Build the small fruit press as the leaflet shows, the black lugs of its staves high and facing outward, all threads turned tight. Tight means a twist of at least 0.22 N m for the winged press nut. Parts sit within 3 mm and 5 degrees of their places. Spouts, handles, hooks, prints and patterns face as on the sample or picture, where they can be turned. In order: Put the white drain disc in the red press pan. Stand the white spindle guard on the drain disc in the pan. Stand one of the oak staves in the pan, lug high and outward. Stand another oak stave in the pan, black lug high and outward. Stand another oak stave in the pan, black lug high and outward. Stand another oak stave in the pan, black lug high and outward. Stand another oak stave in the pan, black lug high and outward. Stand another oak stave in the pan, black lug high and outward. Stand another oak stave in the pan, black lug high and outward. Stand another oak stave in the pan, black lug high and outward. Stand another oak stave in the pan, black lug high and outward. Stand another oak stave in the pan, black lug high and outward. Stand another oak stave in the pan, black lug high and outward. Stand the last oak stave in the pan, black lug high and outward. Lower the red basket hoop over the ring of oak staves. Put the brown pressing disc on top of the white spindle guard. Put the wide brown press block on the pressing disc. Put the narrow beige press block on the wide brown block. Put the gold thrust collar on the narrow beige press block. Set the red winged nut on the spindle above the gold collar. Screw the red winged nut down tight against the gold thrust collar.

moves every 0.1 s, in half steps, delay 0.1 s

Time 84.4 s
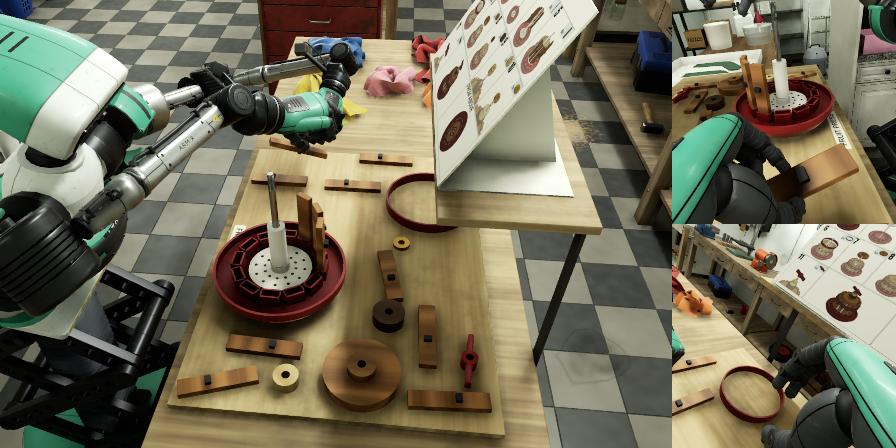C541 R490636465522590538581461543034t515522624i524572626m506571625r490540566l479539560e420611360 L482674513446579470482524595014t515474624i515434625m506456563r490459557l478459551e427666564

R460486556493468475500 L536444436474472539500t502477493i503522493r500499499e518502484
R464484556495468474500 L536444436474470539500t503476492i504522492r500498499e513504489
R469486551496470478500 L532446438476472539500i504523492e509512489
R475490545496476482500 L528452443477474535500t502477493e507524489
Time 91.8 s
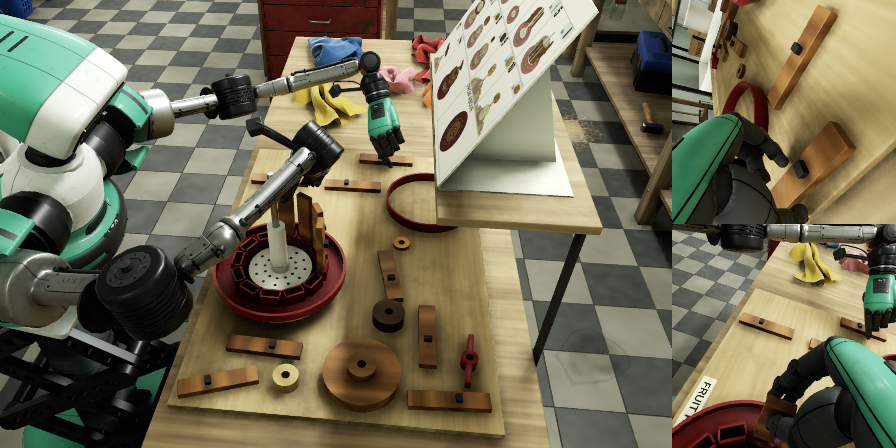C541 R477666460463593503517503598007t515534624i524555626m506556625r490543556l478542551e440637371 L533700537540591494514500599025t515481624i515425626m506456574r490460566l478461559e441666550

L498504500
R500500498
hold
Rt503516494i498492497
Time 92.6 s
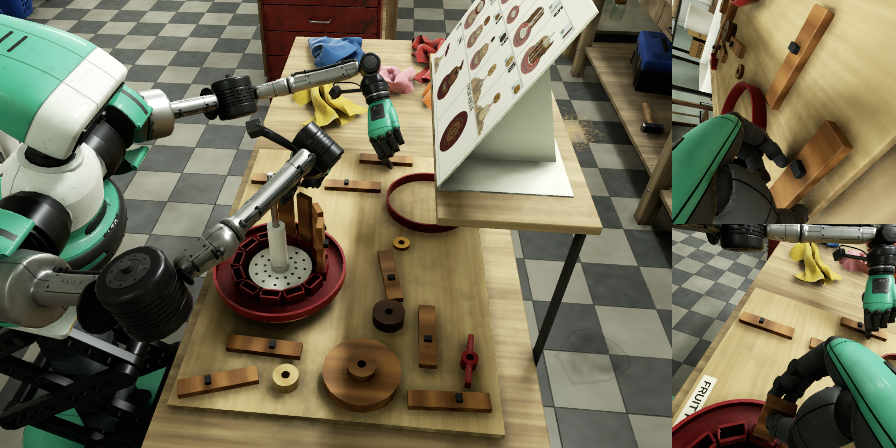C541 R477666460464593504517503598007t515534624i524556626m506556625r490543556l478542551e440637371 L533701537540591493515500599025t515481624i515425625m506456574r490460566l478461559e441666549

Rt501508498i499496499m500496499 Li500504500
Rt500500501i500499500m500499500 L500498500
Rt500499500i500501500m500501500
Rt500499500i500502500m500502500 L500500500i500504500
R500498500t500499499i500503500m500503500 Li500504500
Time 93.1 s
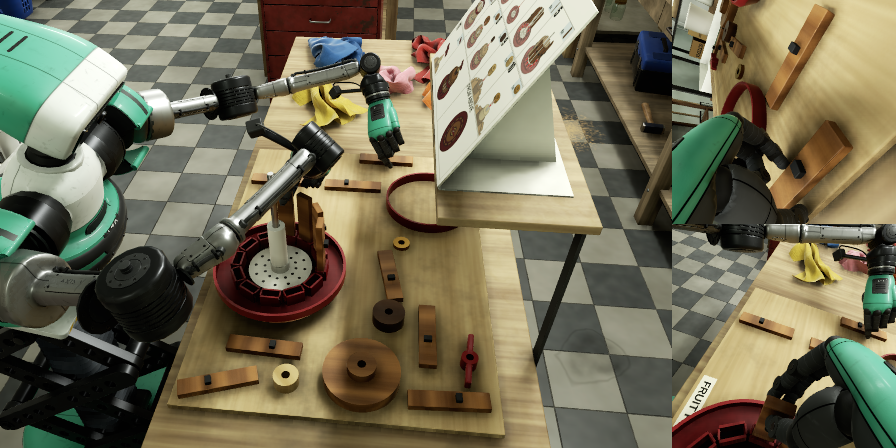C541 R477666460464593504517503598010t515532625i524556626m506557625r490543556l478542551e440637371 L533701537540591493515500599023t515481624i515428625m506456574r490460566l478461559e441666549

R500490500t500498500i500503500m500503500 Li500504500
R500478502t500492500i500511500m500509500r500498503l500499501 Li500505500
R500466502t500490500i500513499m500512500r500497504l500498505 Li500505500
R498460502500500498500t500493500r500498506l500499504e497478508 Li500505500
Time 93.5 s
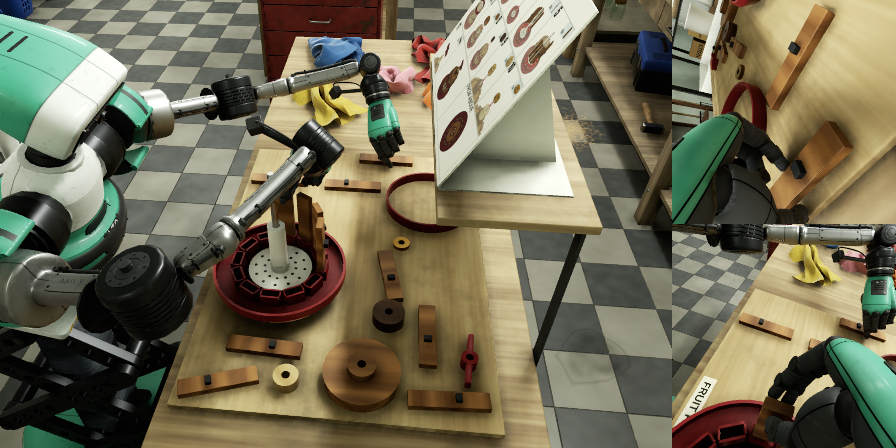C541 R477664460464593504517503598017t515529624i524561626m507562625r490542557l478541551e440637372 L533701537540591493515501599022t515481624i515431625m506456574r490460566l478461559e441666550

R500458504500500496500l500499503e495476509 Li501506500
R503458512501500490500i500501500r500500502l501500502e495474511 Li501507500
R506462523504502479500r500500502e495474509 Li501507500
R509464531505502471500r500500502l501500502 L500490500i501508499
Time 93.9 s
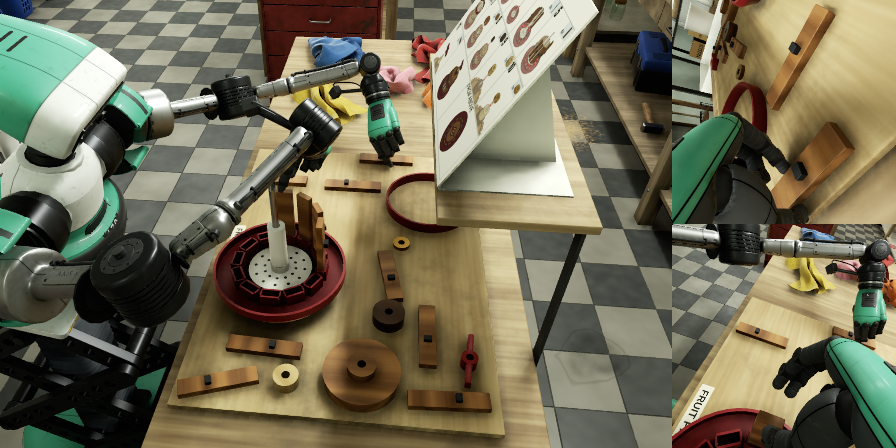C541 R477656461467594504517502598034t515522624i524572625m507571625r490540562l478540556e439632374 L533700537540591493515501599020t515481624i515434626m506456574r490460566l478461559e441666549

R510464535505502467500r500500502l500500502 L500468502i501509499
R510464537507500467500r500500502 L495442490492494503500t500497500i500504499
R510462537507500467500r500500502l500500502 L485426475479486510500t501487498i502509497m500500499r500500499l500500499
R508464535506502465500 L476424464468480517500t502478495i503517493m500500497r500500497l501500497
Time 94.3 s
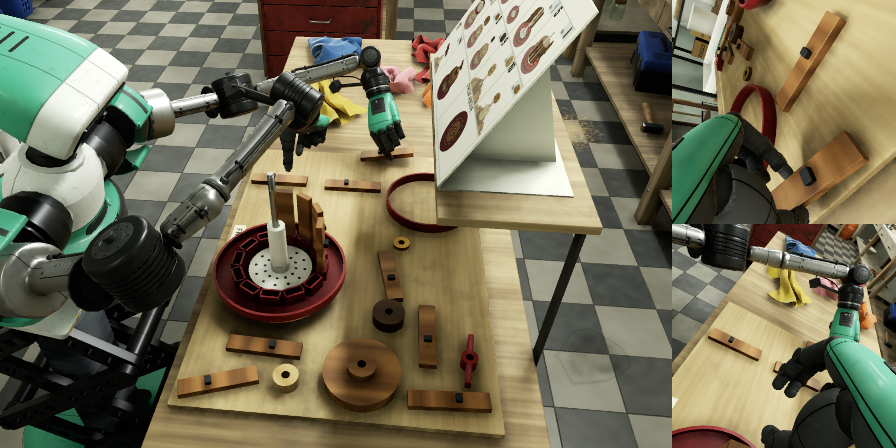C541 R481648469491599508518493598034t515522624i524571625m507572625r490540565l478540558e437626376 L533693536539592491512505599019t515482625i515440626m506456574r490460566l478461559e441664551

R510464537506502465500e488474505 L473430457460476522500t502473493i504522491
R510466535507502467500e489472507 L471436453456474523500t502475494m500500497r500500497
R510466535507502467500e489472509 L471438453454474523500i504523491m500500497r500500497l501499497
R510466537506502465500 L469440453454474523500m500500497
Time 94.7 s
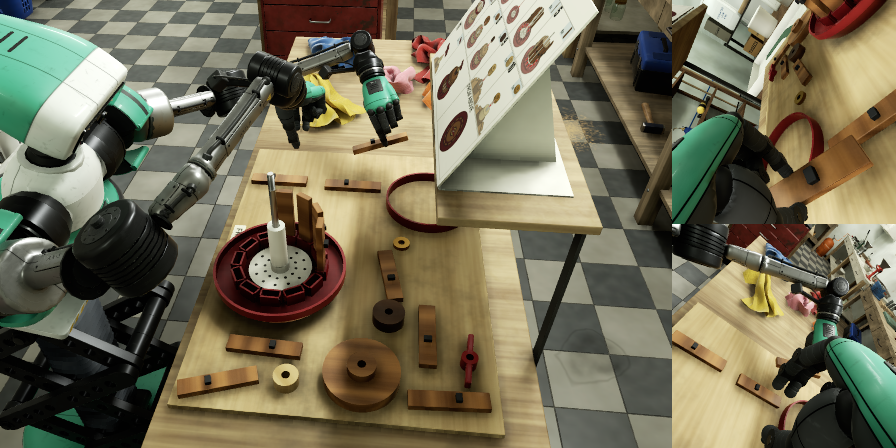C541 R483641476512599512517486598034t515522624i524571625m507572625r490540566l478540560e435622377 L528680527529592474495529596016t515479624i516440626m506456571r490460563l479461557e438666554

R510466537506500465500 L469440451454474525500m500500497r500500497e459518534
R510466535507500467500 L469440453454474525500t503475493m500500497r500499497l500500498e454514537
R510468535507502467500 L469440453454474525500
R510468535505502467500 L469440451454474523500m500500497r500499498l500500498
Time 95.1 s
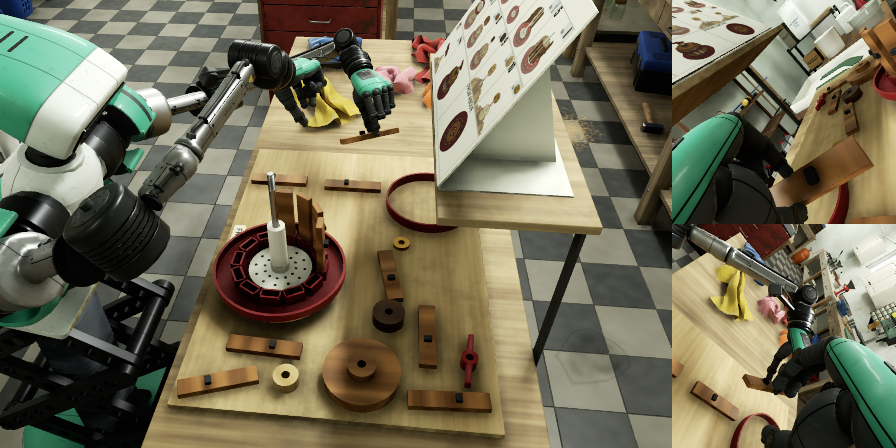C541 R486634484535592516513478597034t515522624i524571625m507572625r490540566l478540560e434617379 L521667517521584450471554579016t515479624i516440626m507456567r490459559l479460554e429669561

R510470535505502467500 L469440451454472523500
R509474531505502471500 L469442453456474523500t503476494m500500497r499499498l500499499
R511482527506500477500e489482513 L469446455458474522500
R514496519504500483500e495490511 L474454461464478520500
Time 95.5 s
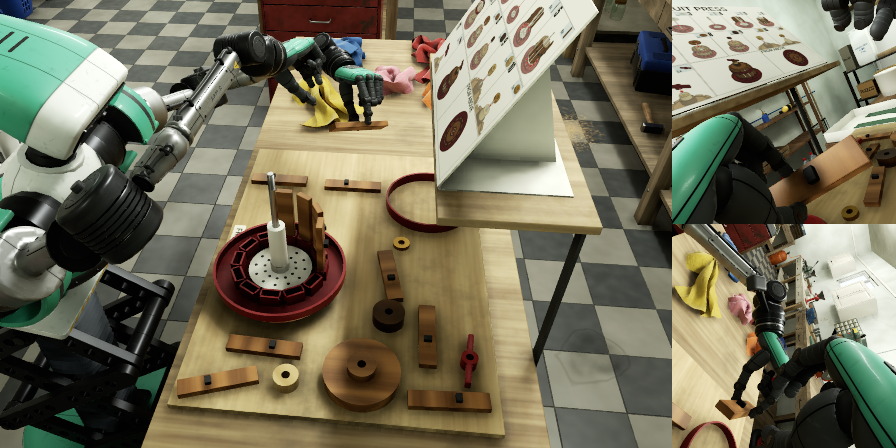C541 R489628491555582518509472596034t515522624i524571625m507572625r490540566l478540560e432613382 L514654506520568429448569551016t515479624i516440626m507456564r490459557l479460552e419670568

R515508510 L481464470471484515500m500499499r500499499l500499499
R511512505 L488476481481490508500
L495490490490494503500
hold
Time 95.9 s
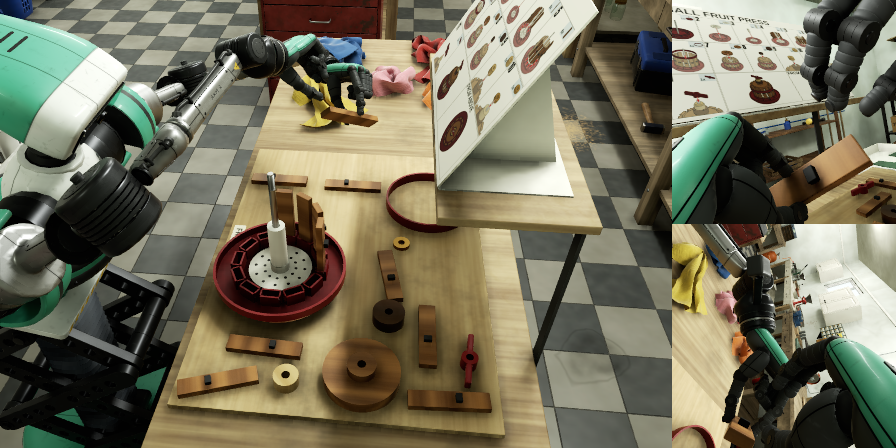C541 R492628494560577520507470595034t515522624i524571625m507572625r490540566l478540560e431612384 L510646499523554419436571529016t515479624i516440626m507455562r490457556l478459551e411667572

R500500500
hold
R496496498498498496500 L500494502496502496500
R487488495497494488500 L498486502489504493500
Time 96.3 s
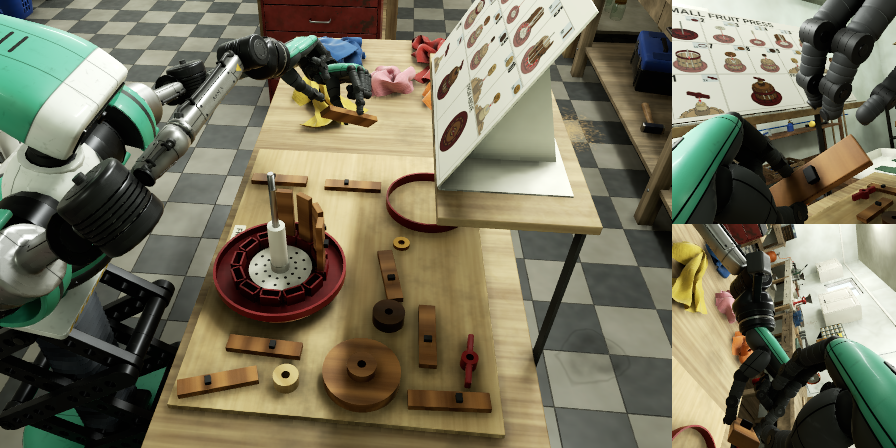C541 R493629494561577520507470595034t515522624i524571625m507572625r490540566l478540560e432613384 L510646499524553419435571528016t515479624i516440626m507455562r490457556l478458551e411667572

R479480494494488481500 L496476502483506488500e509540487
R473472491493482473500 L494466503476508482500e517566474
R469470489491478469500 L495462507472508479500e524578463
R471472489491480471500 L497464508472508479500e527578455
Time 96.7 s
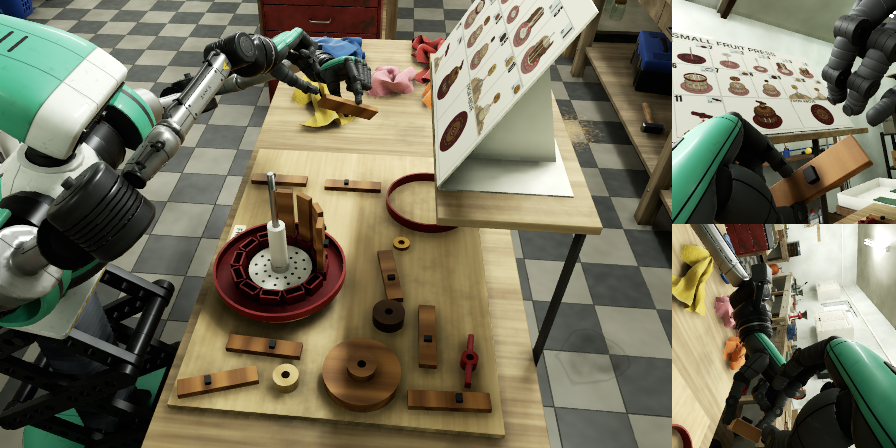C541 R488624493570568523493474596034t515522624i524571625m507572625r490540566l478540560e430612381 L509640499524539411444580520016t515479624i516440626m507455562r490457556l478458551e413675569

R481482494494484477500 L496468504474508483500e529566453
R500496502496490484500 L496474504480506486500e526550459
R513508505 L498484502487504491500
R510508503 L500494500493502495500
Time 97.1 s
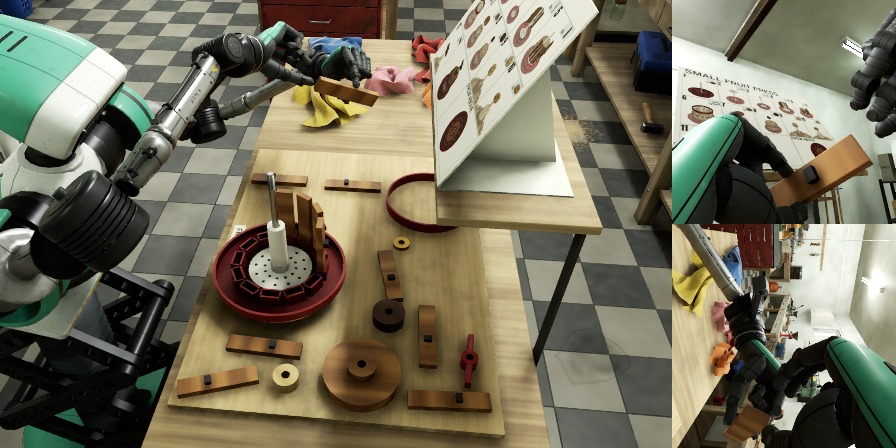C541 R486621492577557528480481596034t515522624i524571625m507572625r490540566l478540560e429612377 L508633500524521405455589508016t515479624i516440626m507455562r490457556l478458551e418688561

L500496500
hold
hold
hold
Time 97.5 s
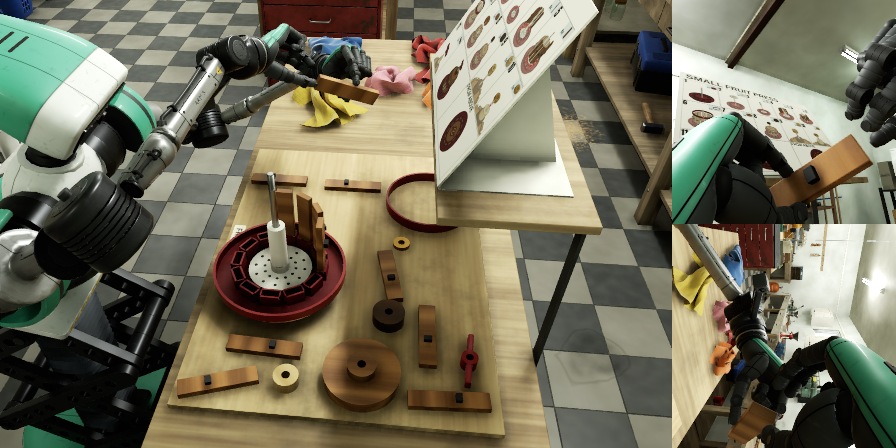C541 R487621493577558528480481596034t515522624i524571625m507572625r490540566l478540560e430613378 L509632500524519405456590507016t515479624i516440626m507455562r490457556l478458551e419690559

R513510505498500500500t500503500i500498500m500497500
R523518508t500505500i500496500m500495500
R527522509498500500500i500496500m500495500
R525520507t500504500i500495500m500495500
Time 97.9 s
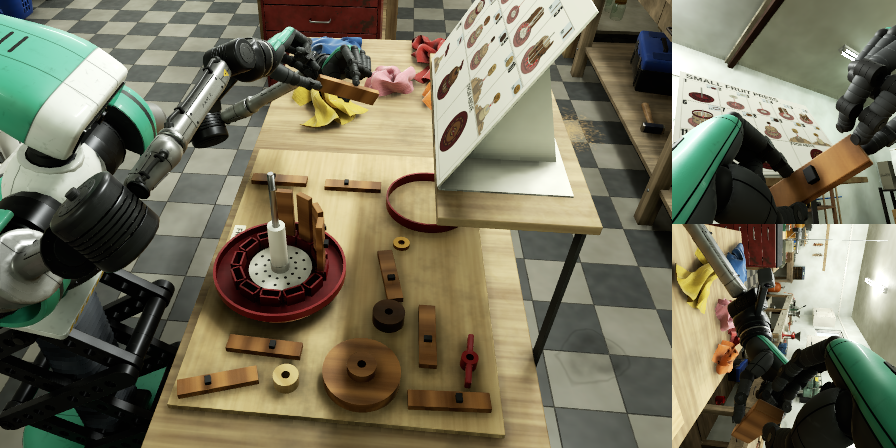C541 R490624494577558527480482596028t515526624i524568625m507568625r490540566l478540560e431614379 L509633500524519405456590507016t515479624i516440626m507455562r490457556l478458551e419690559

R519514506498500498500t500504500i500495500m500495500
R515510505t500504500i500495500m500495500
Rt500504500i500495500m500494500
Rt500504500i500495500m500494500
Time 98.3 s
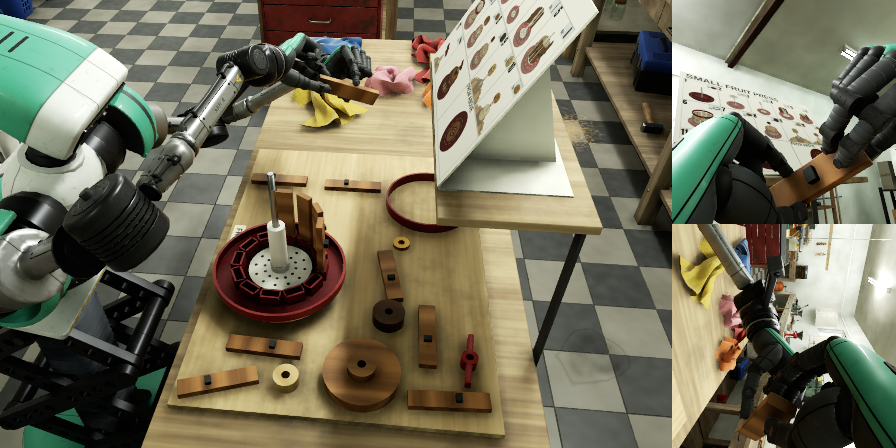C541 R494627495577558526480483596017t515530624i524563625m507562626r490540566l478540560e433616381 L509632500524519405456590507016t515479624i516440626m507455562r490457556l478458551e419690559

Rt500504500i500495500m500494500
Rt500504500i500495500m500494500
Rt500499500i500495500m500499499
R500500500
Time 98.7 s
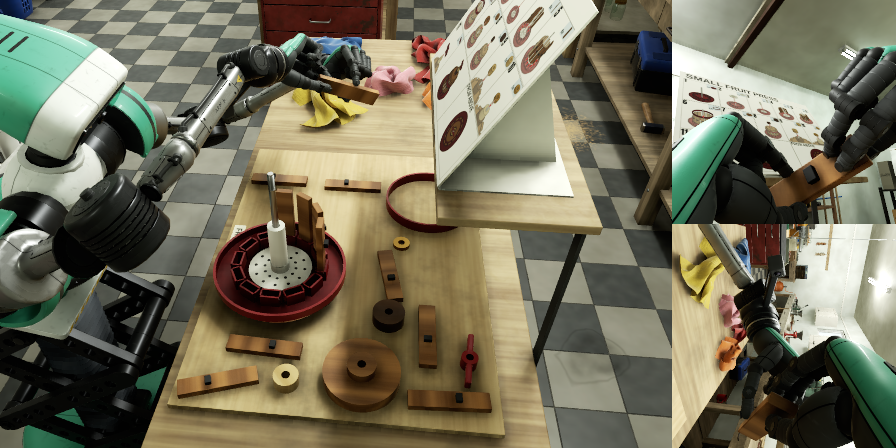C541 R494627495577558526480483596009t515532625i524557626m507557626r490540566l478540560e433616382 L509632500524519405456590507016t515479624i516440626m507455562r490457556l478458551e419690559

Rt501508498i499498499m499496498
Rt501516496i499497498m499493498r500500497l501500498
Rt502520494i498495497m499491497 Lt503481496i503518494
Rt502517494i498493497r500500497l501500497 L498498500t501494499i501506498
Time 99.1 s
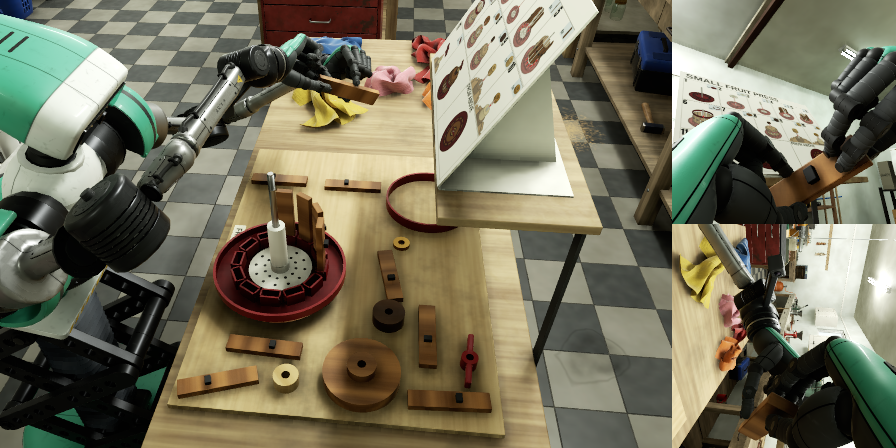C541 R494627495577558526480483596008t515534624i524557625m506556626r490540565l479540559e433616382 L509633500524519405456590507016t515479624i516440626m507455562r490457556l478458551e419690559

Rm500490495r500500497 L498496500t500501500i500499500e504504496
Rt501516495r500500497l500500498 Lt500501500e503504494
Rr500500497l500500498 L498496502t500502500i500498500
L494496523t500502500i499498500e498504500
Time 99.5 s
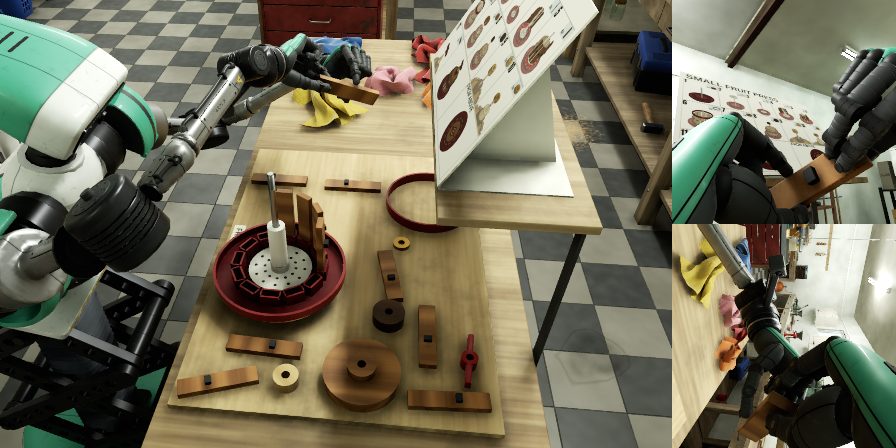C541 R494627495577558526480483596007t515534624i523557625m507556625r490540561l479540556e433616382 L509632500524519405456590507020t515481625i516438626m507455562r490457556l478458551e419691558

R496500498500500502500r500501497l500501498e498496500 L486498544504502500500t500504500i499493500m500500502r500501502l500501501e492502505
R487502489495496509500 L475514551517504494500t500506499i499488499r500503503e484492516
R473504477488488515500r500501497l500501498 L460532544533508489500t500502500m500501507r500502506l501502505e474482525
R458514462480482522500 L453552529545510483500t500499500m500502508r500501504l501501504e473480527
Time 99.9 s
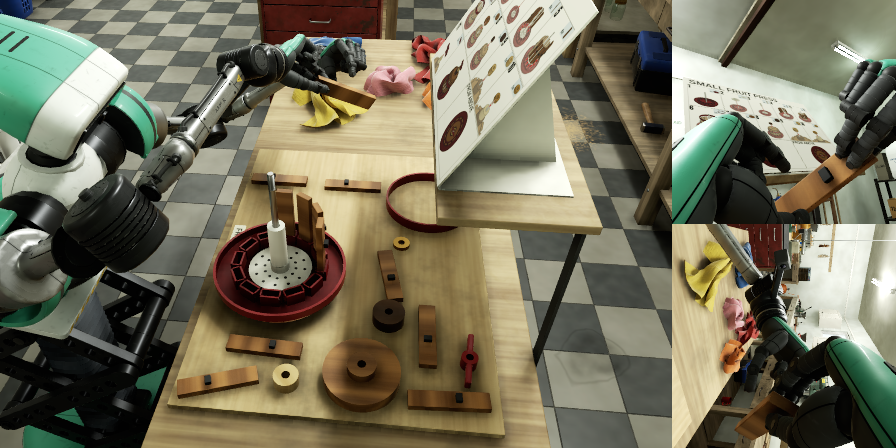C541 R493628493574561526479485596007t515534624i523557625m507556625r490541558l478541553e433616381 L505634509523526406459590515029t515486624i515429626m507455564r490459558l478459552e418691560

R447516453477476529500i499493498r500501498l500501498 L451562515550512481500t500496500m500501508r500500503e473478527
R436516448473472533500 L450566507554514480500t500495500r500500502l500500502
R432516445472472537500 L450568507554514482500m499500503r500500502
R426512445470472537500r499502499 L448566507554514480500r500500502l500500502
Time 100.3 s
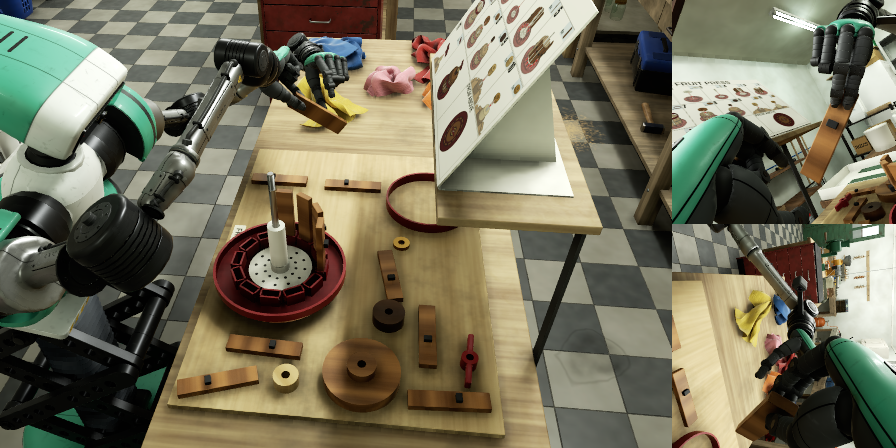C541 R481632484556579526464495593007t515534625i523557625m507556625r490542556l478542551e435620377 L495648513521555419473583549026t515482624i515425625m507456573r490460562l478460556e411687565

R422512448470472537500e500500500 L448568507552514480500r500500502
R420512450469472535500e498496502 L448568505552514482500r500500502l500500502
R424514450469472535500 L448568505552514482500r500500502
R440522446469472535500 L448568503554512480500
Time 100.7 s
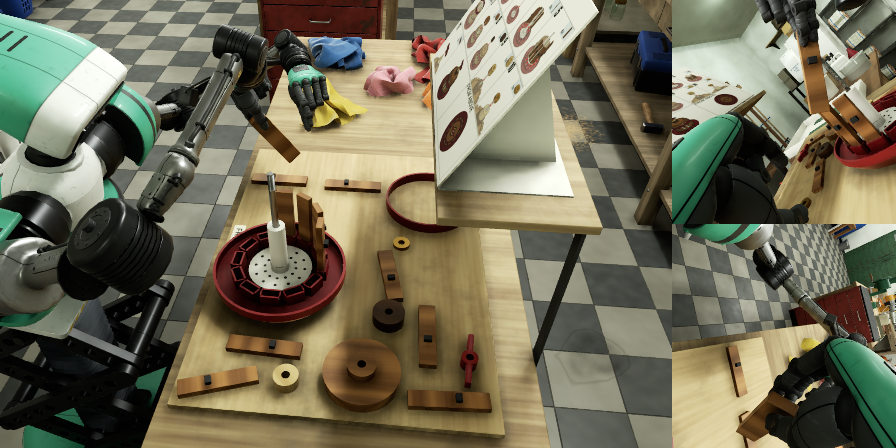C541 R464635473530594516447503585007t515534625i523556625m507556625r490543555l478542551e435621376 L485664515524578443488561578025t515481624i515425625m506457574r490460565l478461558e405684569

R460532444470472537500 L450570503554512480500l501500501
R484548443470472537500 L450570503552514482500
R502558443470472537500e521532526 L450570503552514482500
R513562446471474533500e519532524 L452570505550512483500
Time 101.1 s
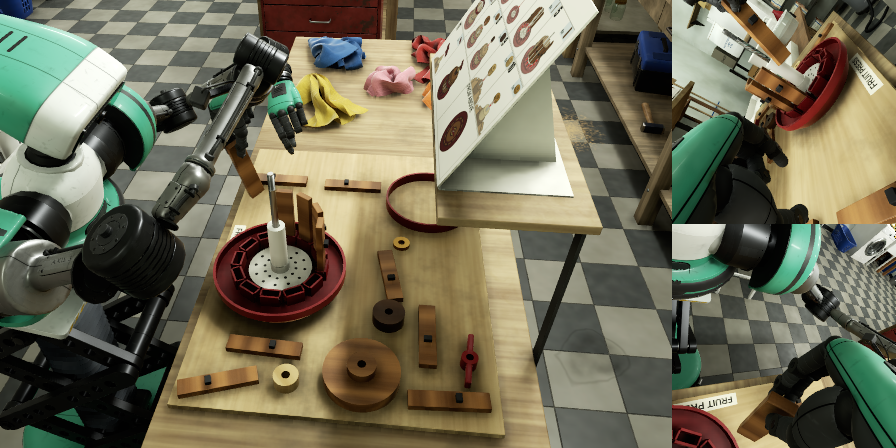C541 R456643460504600499430503571007t515534625i523556625m507556625r490543555l478542551e437625378 L474679517532591473503528596025t515481624i515425625m506457574r490460566l479461559e397686570

R511562453475476529500e514530521 L456568505545510483500
R507556469484484518500 L468558501529508489500
R503546488491494509500 L484550500514504497500
R500526498 L496528500
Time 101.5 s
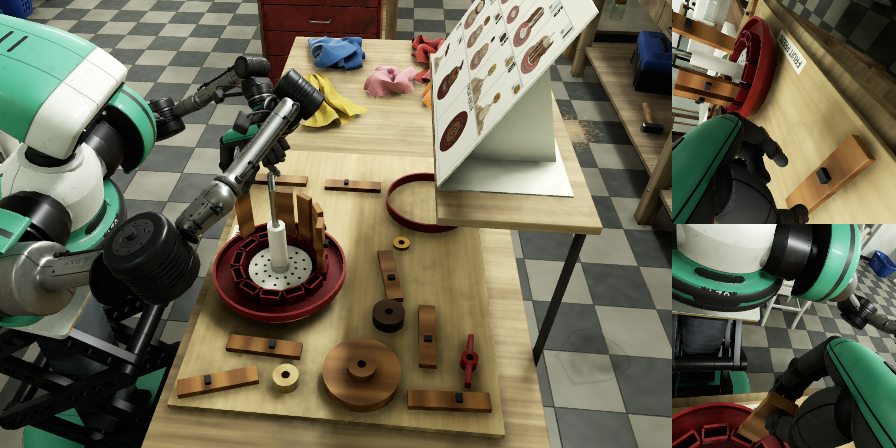C541 R458655452488598485420500561007t515534625i523556625m507556625r490543555l478542551e441632381 L467692519541591495510501599025t515481624i515425625m506457574r490460566l479461559e389691568

R500510500 L500510500
Rt500516494m498490495 L500500500500500500500
hold
R498500500
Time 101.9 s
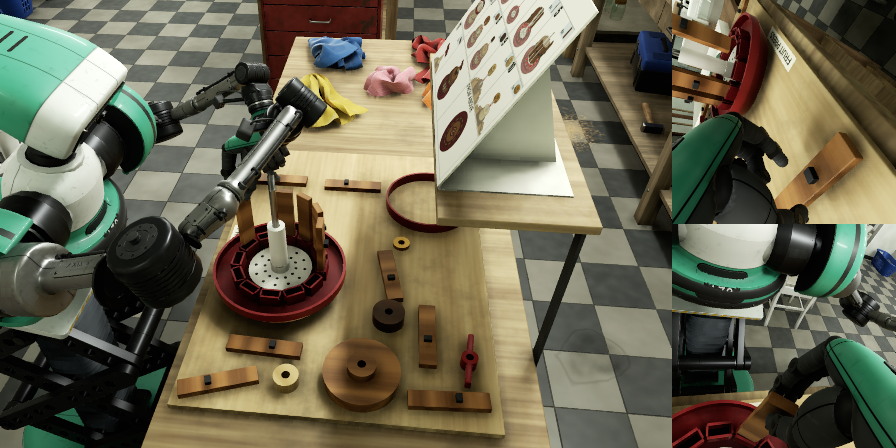C541 R458658451487598484421500561007t515534624i523557625m506555625r490543555l478542551e441633381 L467695519540591496510500599025t515481624i515425625m506457574r490460566l479461559e387693568

R498504502500498500500 L500502500
R498508502502496500500 L500504500500502500500
R498510502502494500500 L498506500
R498510502502494500500 L498506498
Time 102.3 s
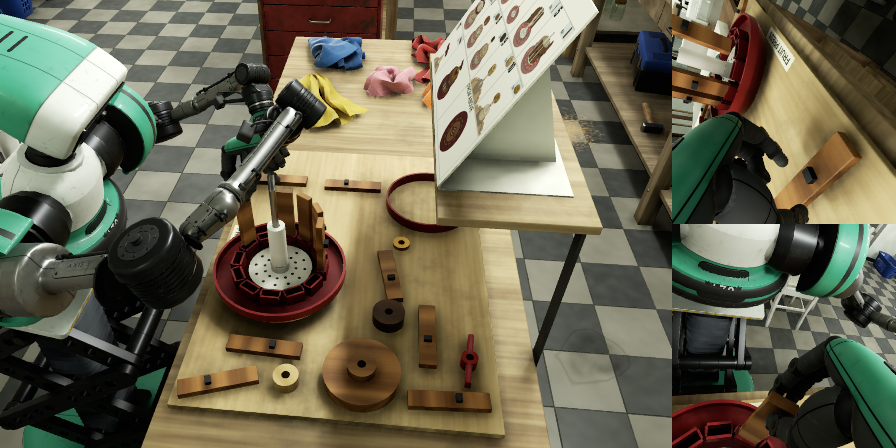C541 R458659452488598484419499559007t515534624i523557625m505555625r490543555l478542551e442634381 L467696519540591496511500599025t515481624i515425625m506457574r490460566l479461559e387693567

R498510502 L500506498
R498510502500498500500 L500506500500502500500
R498510500t499516495 L500506500
R500512500 L498506500
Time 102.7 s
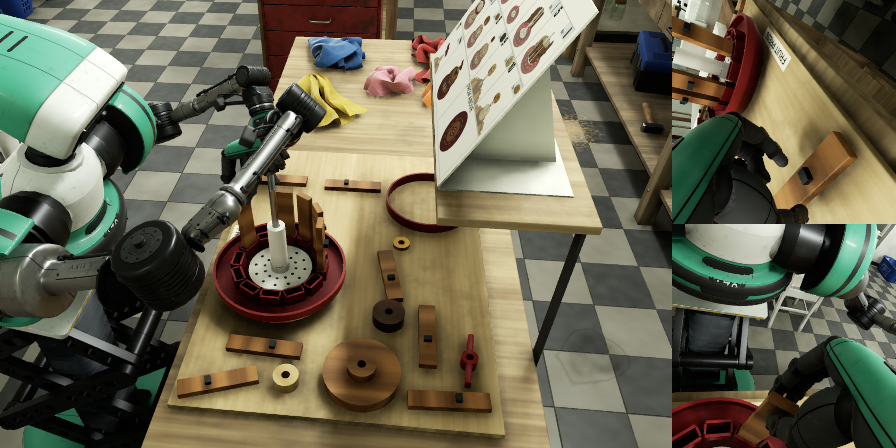C541 R457661452488598484418499557007t515534624i523557625m505555625r490543555l478542551e442636382 L467697519540591495512500599025t515481624i515425625m506457574r490460566l479461559e387694567

R500512500 L500504500
R500510500 L500504500
R500510500 L500506500
R500512500 L498506500
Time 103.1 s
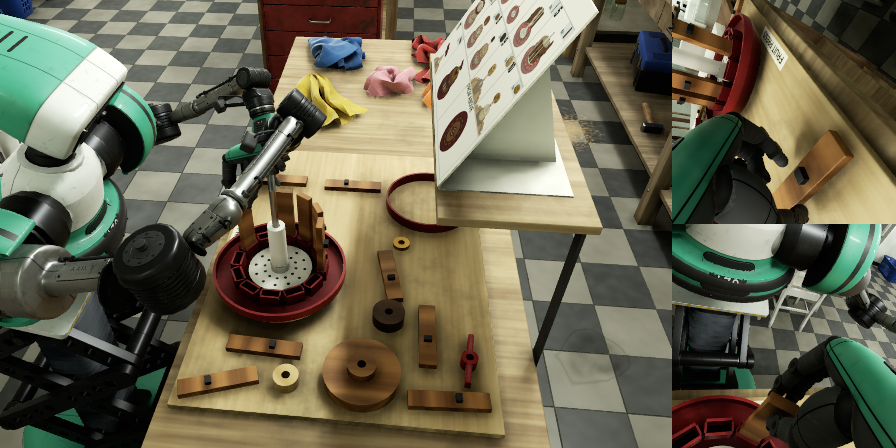C541 R457663452488598484418499557007t514534624i523556625m505555625r490543555l478542551e442637381 L467698519540591496512500599025t515481624i515425625m506457574r490460566l479461559e386694567

R498512500 L498506500
R498510500 L500504500
R500510500 L500506500
R500510498e500496498 L500506500
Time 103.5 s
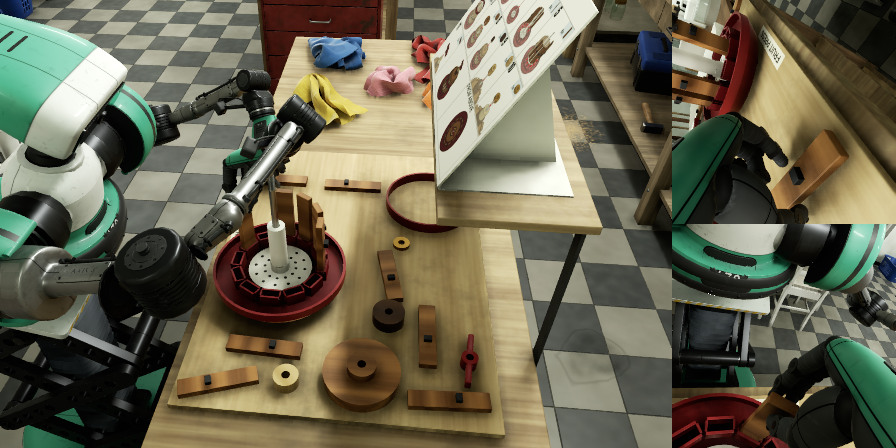C541 R457666452488598484418499557007t514534624i523556625m505555625r490543555l478542551e443638381 L467699519540591495512500599025t515481624i515425625m506457574r490460566l479461559e386695566

Re497496494 L500506500
L500504500
R500500500
hold
L500502500i500501500
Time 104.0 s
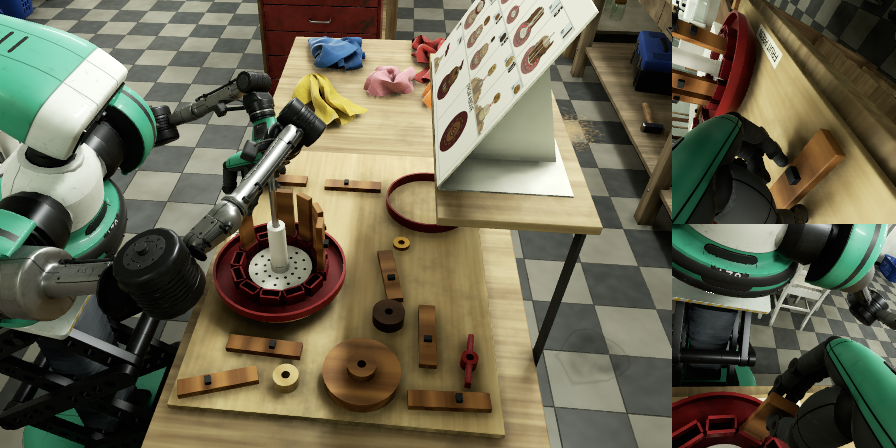C541 R457667452488598484418499557007t514534624i523556625m505555625r490543555l478542551e442638380 L467701519540591496512500599025t515481624i515425625m506457574r490460566l479461559e385695566

hold
Rt500512496i500496498m500492496 Lt500498500i500503500
Rt500504499i500499500m500497499 Lt500495500i500505500
Rt500499500i500501500m500501500 L500500500
Rt500499500i499501500 Lt501495500
Rt500498500i500502500m500502500 L500502500t501496500i501506500
R500494500t500498500i500503500m500503500 Lt500496500
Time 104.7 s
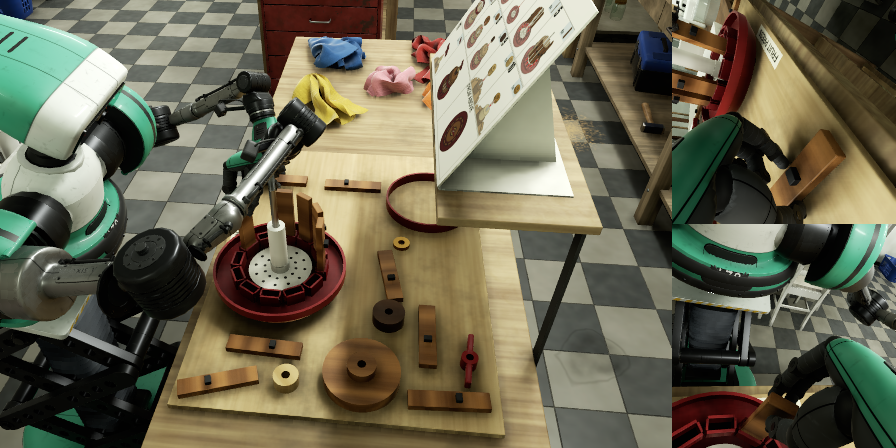C541 R457667452488598484418499557010t514532625i523557625m506557625r490543555l478542551e442638380 L467700519540591495512500599020t514477624i515428625m506457574r490460566l479461559e385695566

R500486500t500495500i500507500m500508500r500499501l500499501 Lt500495500i500506500
R500472500t500491500i500511500m500512500r500499502l500500503 Lt500495500i500507500
R500462502i500511500m500511500r500498506l500499504 Lt500495500i500507500
R507454507504506498500t501495500r500499504l501497504 Lt501500500
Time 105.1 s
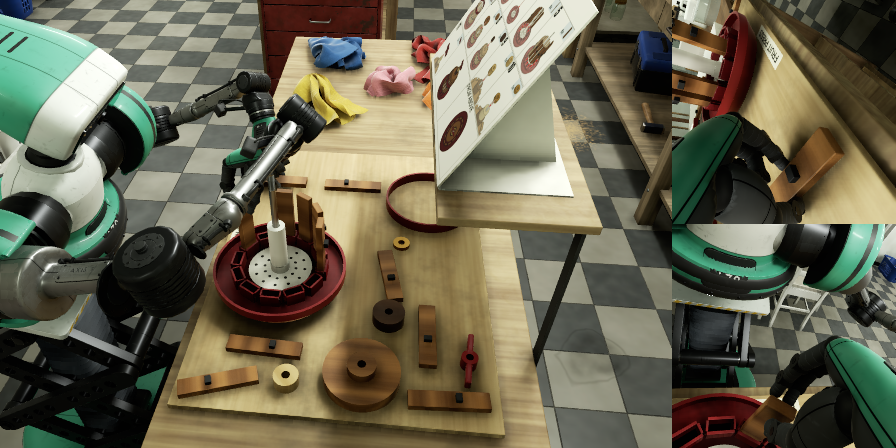C541 R457664452488598484418499557022t514527625i523564625m506564625r490542557l478541552e442637381 L467700518540591495512500599015t514473625i515430626m506457574r490460566l479461559e385696566

R516452514508512497500m501503500r500499506l501498505 Lt501492498i502512497m500500499r500500499
R529456527514524497500r500499505e494482505 Lt502484495i503520494m500500497r500500497l500500497
R538464536519534494500e494482497 L502498502t502477492i504526491
R543468542523540492500r500500502l501500502 L502478502t502477492m500500497r500500497
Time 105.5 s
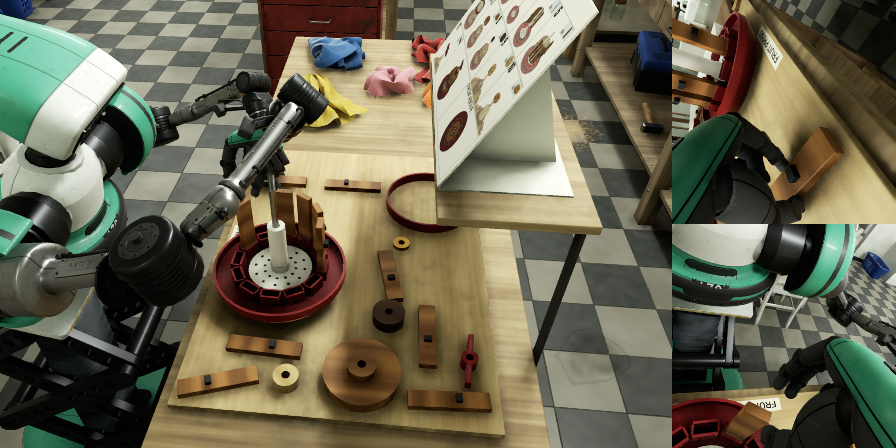C541 R460655455489599490423497564034t515522625i523571625m506571625r490541563l478539558e442633383 L467700518540591495512500599013t515472624i515432626m506457573r490460565l479461559e385696566

R545468542525540491500r500500501 L506452499498496502500t502480493i504521493m500500497r500500497l501499498
R545468542525540491500r500500501 L523432492487486509500t501487497i502514496m500500497l501499498
R545468542525540493500 L545422485476476517500t501489498i502512497m500500497r500500497l501499498e549444527
R543470544523542494500 L558424482466470524500t501488497i502513497m500500497r500500497l500500498e549436525
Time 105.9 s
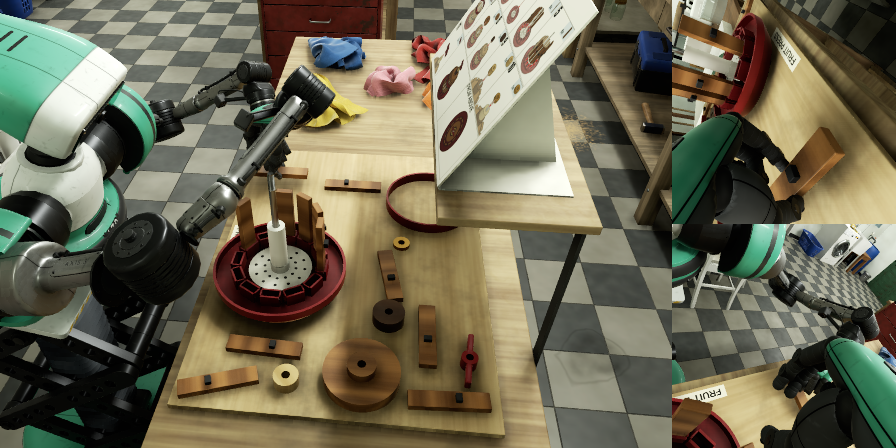C541 R469648465494599510444489582034t515522625i523571625m507571625r490540566l479539560e441632381 L469692518538592494508504600012t515472624i515433626m506457569r490460561l479460555e390691568

R543470544523542492500 L564430479462466526500t501484496i502515496m500500497l500500498e540436522
R541468542525540491500 L566432479461462526500t501482495i502517495m500500497r500499497l500500498
R541470542525540491500e494494483 L566434477461462526500t502480494i503520494l500499498
R541468544525540491500e493488489 L568432477460462524500t502478493i503522493m500499498
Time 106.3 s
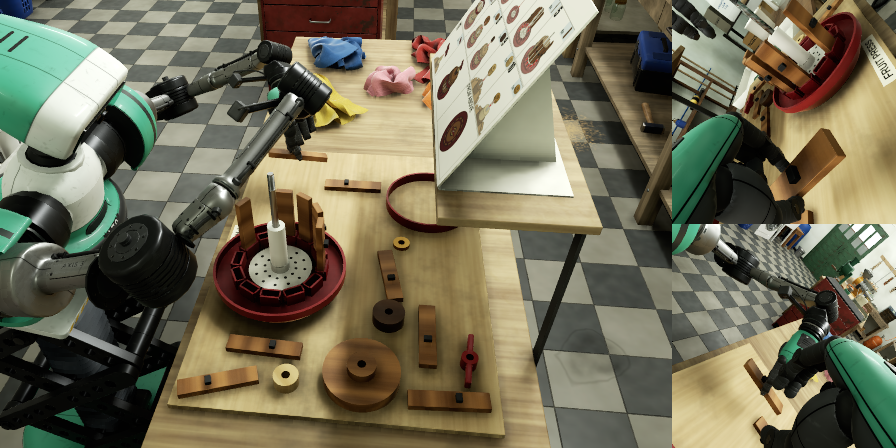C541 R479642474504596527468476592034t515522625i523571625m507571625r490540566l479539560e440631379 L481678513524594477482527595012t514472625i515433626m506457565r490460558l479459553e399677573

R543468544525542491500e493488491 L568434479460462524500t503476492i504524492r499499499
R541470544525542491500e493488493 L568434479458462524500
R541472544523540492500e492480501 L568434477459462526500m500499499r499498499
R539474542521538492500 L564438477460464524500
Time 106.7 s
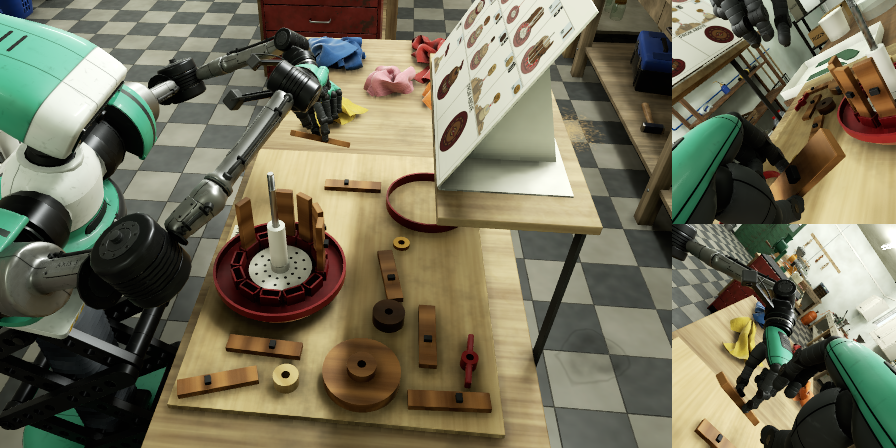C541 R488635484518590540493461592034t515522625i523571625m507571625r490540566l479539560e439629377 L494664508516589457452545575012t515472624i515433626m506456563r490459556l478459551e407668573

R534480539519532494500 L560442478464466524500
R523496530514522495500 L548452481472472519500
R514512523508510497500 L535464484479480512500
R507514511504504498500 L517482490488488505500
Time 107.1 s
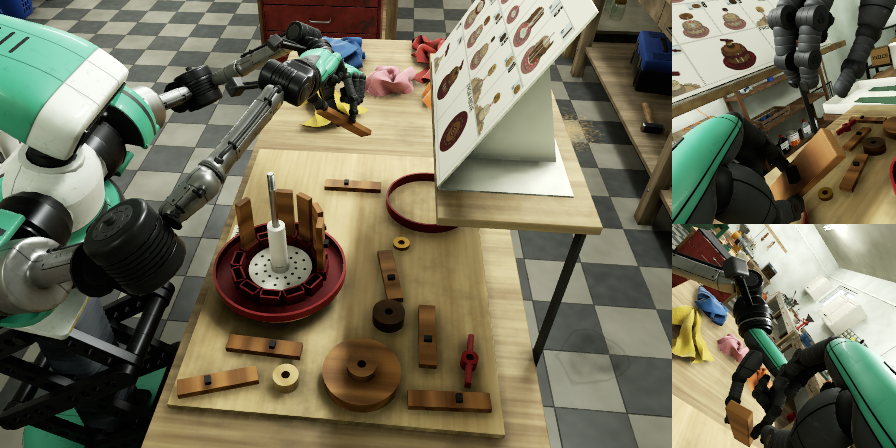C541 R495631492531584545511450586034t515522625i523571625m507571625r490540566l479539560e437624380 L506651503513578439429550550013t515472624i516433626m506455563r490457556l478458551e416670569

Lt502483495i502517495l500500499
R500500500 L500498500t502489497i501511497
L500498500500500500500
Lt502488497
